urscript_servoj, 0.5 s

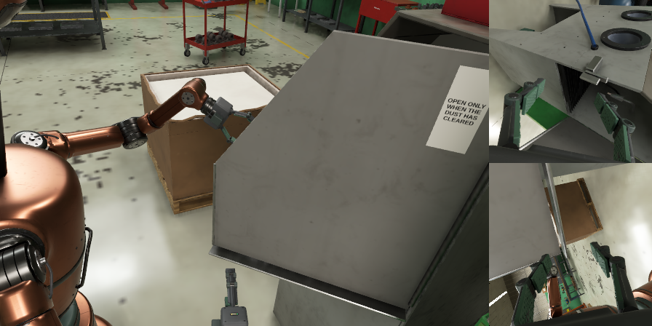R joints 20 49 24 87 -66 90 22, 575 -367 877, 33 89 -30, -10 -28 -95, 80. L joints 78 39 -14 80 -121 74 89, 840 67 1054, 70 -50 -51, 41 -31 86, 99. Torso joints 211. Camera 318 -884 1697, 38 73 -57, 91 -42 7
servoj([0.3404, 0.8495, 0.4104, 1.5106, -1.1456, 1.5746, 0.3849]) # right
rq_move(106) # right
servoj([1.3565, 0.6822, -0.2521, 1.4022, -2.1112, 1.2851, 1.5489]) # left
rq_move(71) # left
set_torso([0.211])

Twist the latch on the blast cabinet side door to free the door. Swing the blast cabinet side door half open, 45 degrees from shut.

servoj([0.3318, 0.9457, 0.4164, 1.5214, -1.1725, 1.6138, 0.4266]) # right
servoj([1.3556, 0.6817, -0.2528, 1.4024, -2.1120, 1.2844, 1.5491]) # left
